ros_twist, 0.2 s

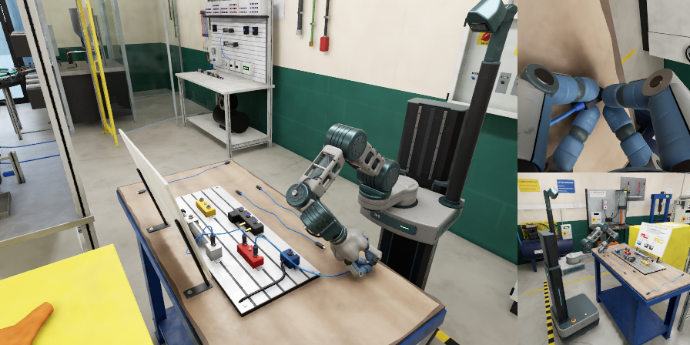R 467 117 22, -60 34 -72, -9 87 49, 13, tips 0 -19 154, 11 0 151, 0 12 152, -19 0 154. Base. Camera 1248 472 706, -61 -66 -43, -73 68 -1

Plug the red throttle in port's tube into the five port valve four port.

twist: {linear: {x: 0.001, y: -0.002, z: 0.033}, angular: {x: 0.01, y: -0.01, z: -0.02}}
gripper: {position: 0.000}
thumb: {thumb_x: 0.000, thumb_y: 0.000, thumb_z: 0.000}
index: {index_x: 0.000, index_y: 0.000, index_z: 0.000}
middle: {middle_x: 0.000, middle_y: 0.000, middle_z: 0.000}
ring: {ring_x: 0.000, ring_y: 0.000, ring_z: 0.000}
cmd_vel: {linear: {x: 0.000, y: 0.000}, angular: {z: 0.00}}
